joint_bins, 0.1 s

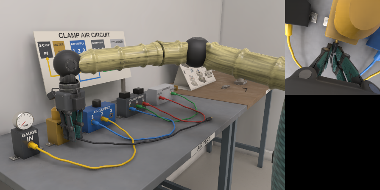R joints 100 6 84 80 100 87 67, 757 207 48, 0 0 -100, 12 -99 0, 14. Torso joints 516. Camera 52 607 377, 67 -70 -25, -72 -69 0

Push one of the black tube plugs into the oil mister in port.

128 127 128 124 128 128 126 0 128
